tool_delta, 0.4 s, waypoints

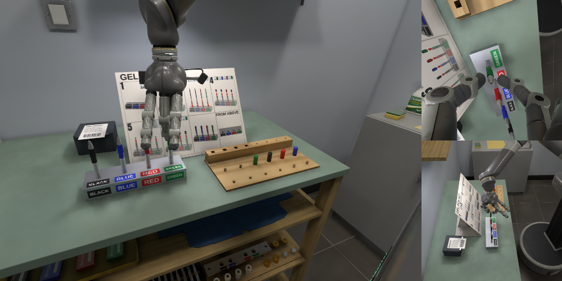R -107 241 522, 0 100 -9, 3 -9 -100, 19, tips 0 -23 176, 30 125 157, 0 20 178, -30 125 157. Camera 389, 1 46 89, 100 -3 0

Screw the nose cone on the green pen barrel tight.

R500500500500500500482t500506500m500488498r500501501
